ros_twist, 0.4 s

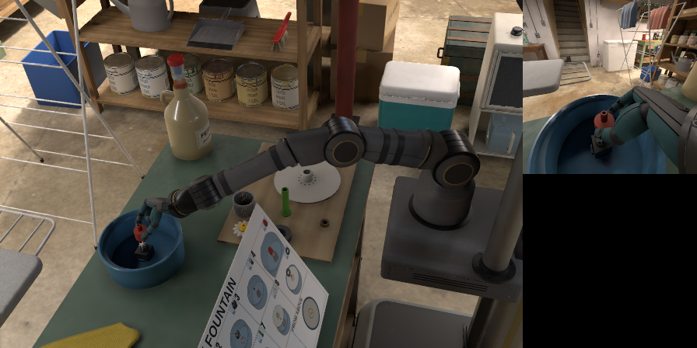R 737 255 92, 46 51 -73, 75 -66 0, 15, tips 13 18 104, 13 55 105, 6 37 53. Base. Camera 151 1020 1063, 25 -70 -67, -96 -28 -6

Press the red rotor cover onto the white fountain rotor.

twist: {linear: {x: 0.001, y: 0.002, z: -0.012}, angular: {x: 0.00, y: -0.01, z: 0.03}}
gripper: {position: 0.000}
thumb: {thumb_x: 0.000, thumb_y: 0.000, thumb_z: 0.000}
index: {index_x: 0.000, index_y: 0.000, index_z: 0.000}
middle: {middle_x: 0.000, middle_y: 0.000, middle_z: 0.000}
cmd_vel: {linear: {x: 0.000, y: 0.000}, angular: {z: 0.000}}
